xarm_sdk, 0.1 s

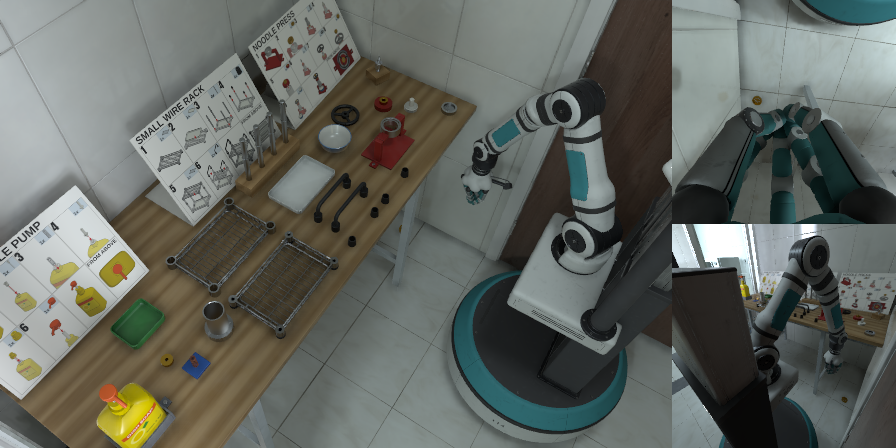R 426 -175 548, 0 0 -100, 73 68 0, 0, tips 0 -9 147, 12 -5 150, 5 3 150, -6 3 150, -13 -6 149. Base. Camera 167 1091 2093, 31 -49 -82, -84 -55 1
arm.set_servo_cartesian([425.8, -174.9, 547.6, -180.0, 0.0, 133.0])
arm.set_gripper_position(0)
arm.move_thumb(0.0, -9.3, 147.2)
arm.move_index(12.4, -5.3, 150.0)
arm.move_middle(5.2, 3.5, 149.9)
arm.move_ring(-6.2, 3.4, 150.1)
arm.move_little(-12.7, -5.8, 149.2)
base.move(0.0, 0.0, 0.0)

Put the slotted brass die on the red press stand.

arm.set_servo_cartesian([425.2, -175.5, 532.9, -179.9, 0.0, 133.0])
arm.move_thumb(0.0, -4.0, 144.3)
arm.move_index(5.7, 0.7, 146.2)
arm.move_middle(3.2, -2.5, 146.9)
arm.move_ring(-3.1, -2.6, 147.0)
arm.move_little(-6.2, 0.7, 145.6)
base.move(0.0, 0.1, 0.0)
